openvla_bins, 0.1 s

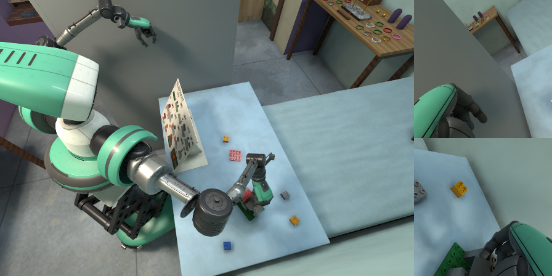R 230 279 875, -20 65 74, 59 68 -44, 19, tips 15 23 124, 15 71 125, 7 45 62, -10 43 56, -22 42 51. L -280 -466 944, 12 46 88, -87 48 -14, 14, tips 15 -27 124, 15 -67 125, 7 -43 74, -10 -40 66, -21 -39 60. Base. Camera 1697, -3 -53 -85

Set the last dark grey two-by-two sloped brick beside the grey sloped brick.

128 126 125 128 128 128 64 128 128 128 128 128 128 128 127 131 128 128 130 128 127 130 128 128 128 128 128 128 36 128 128 128 128 128 128 128 128 128 128 128 128 128 128 128 128 128 128
